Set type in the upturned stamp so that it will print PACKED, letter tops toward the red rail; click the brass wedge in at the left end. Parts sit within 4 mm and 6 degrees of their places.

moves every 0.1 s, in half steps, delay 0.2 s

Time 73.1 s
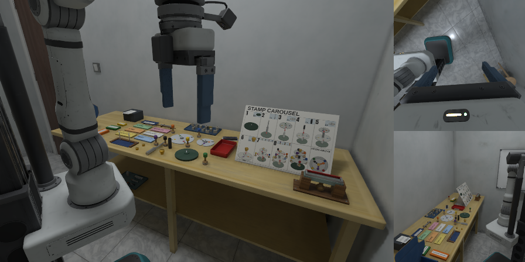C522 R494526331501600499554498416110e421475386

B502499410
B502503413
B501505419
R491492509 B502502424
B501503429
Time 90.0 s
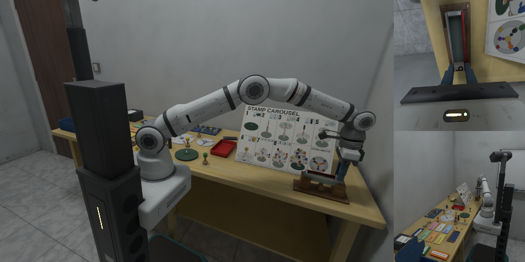C522 R638609406500600499544500590031e549528416

R498500500
R498488500
R496466502500502500500
R489446511500506500500
R476436523500508500500
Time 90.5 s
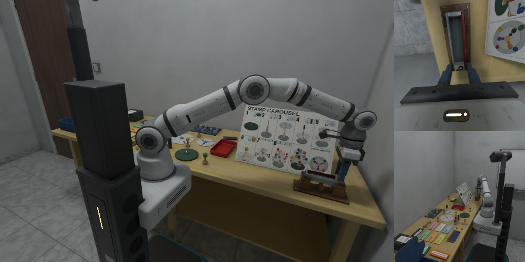C522 R638608406500600500544500590036e548527416

R460436538500510500500
R443438552500514500500
R428444564500518500500
R419452573500522500500
R412462581500526502500
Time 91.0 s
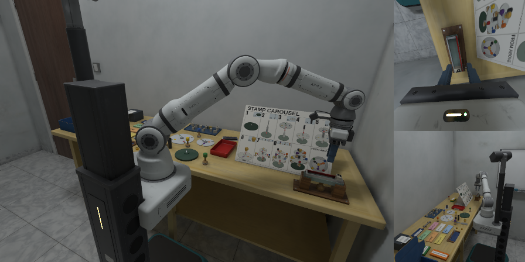C522 R628592415500600500553500585036e540513420

R406470586500530502500
R405478588500532500500
R403486588500536500500
R401492589500538502500
R403496590500540502500
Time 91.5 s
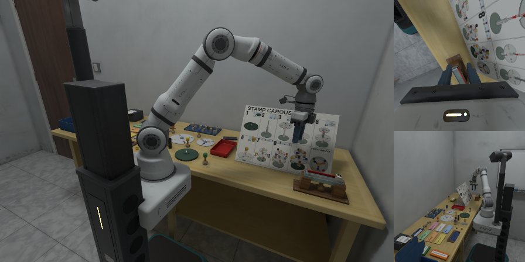C522 R604584437501600500573499568036e519494429

R403500592500540502500
R405504592500542502500
R405506594500544502500
R407508596500546500500
R410510598500546500500
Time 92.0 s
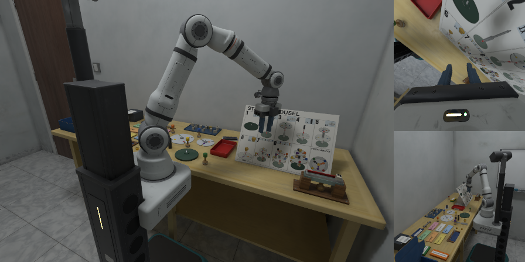C522 R578584461500600500593500537036e501484437

R414512597500546502500
R416514601500544502500
R418516605500544500500
R423518608500546500500
R427520610502546500500
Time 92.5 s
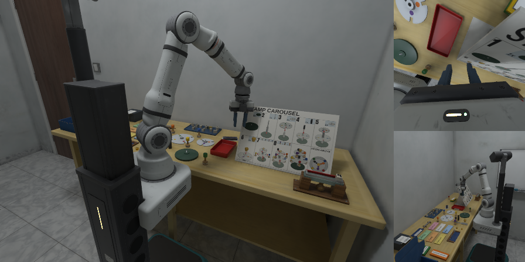C522 R555587487500600499600500497036e489480443

R431524612502544500500
R433526613502542502500
R438526617500542502500
R440528619500540500500
R440530619500538500500
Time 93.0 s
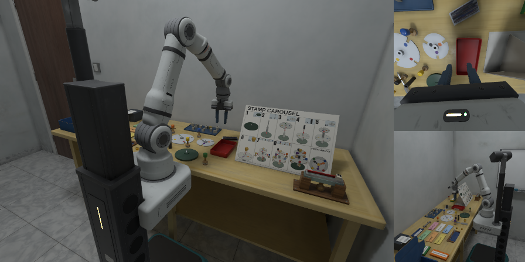C522 R536593515500600500591500458036e486482455

R442530619502538500500
R446530620502536500500
R446532620502534500500
R446532620502532500500
R446532620502528500500
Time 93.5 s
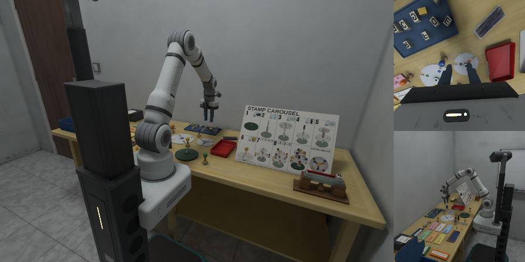C522 R521600546501600499571499430036e486491474

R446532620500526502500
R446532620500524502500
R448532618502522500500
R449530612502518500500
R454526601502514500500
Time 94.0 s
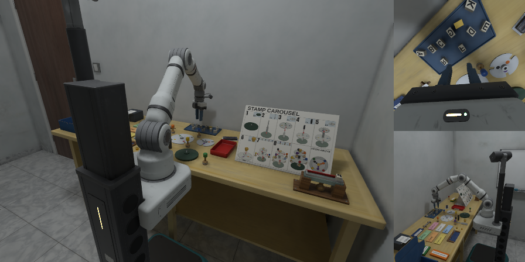C522 R507609577500600499551499414036e483507496

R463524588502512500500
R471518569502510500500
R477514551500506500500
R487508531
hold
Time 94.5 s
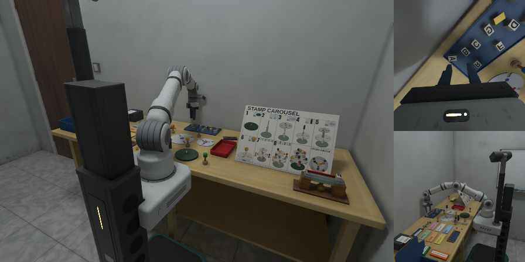C522 R496614600500600499541499409036e478527512

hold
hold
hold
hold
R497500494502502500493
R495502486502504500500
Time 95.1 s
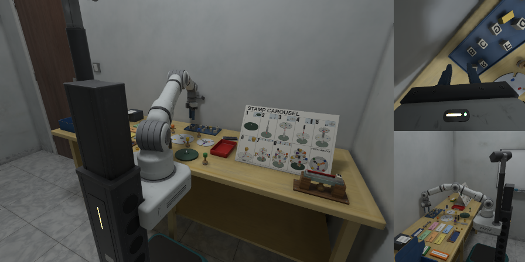C522 R495615602500600499540499409036e478532515

R491504471500506500500
R487512455500508500500
R485520447500510500500
R485526449500510500500
R491532467
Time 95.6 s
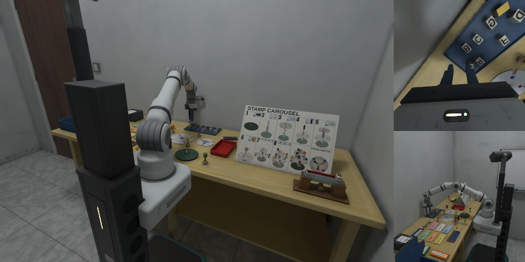C522 R494617597500600500537500407029e477525512

R496532484
R499528494
R500522498
R500512500
R500506500
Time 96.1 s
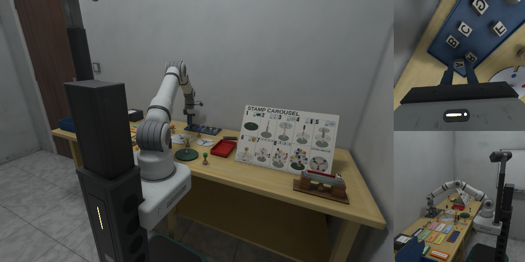C522 R491624589500600500532500405029e476521509

hold
hold
hold
R500500500500502500471
hold
hold
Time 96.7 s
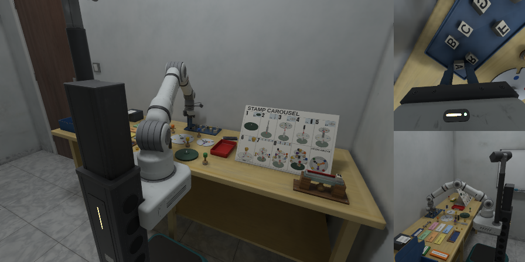C522 R491626589500600500532500405029e476522510

hold
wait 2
R500492500500498500500
R500478500500496500500
R502462498500494500500
R505450489500492500500
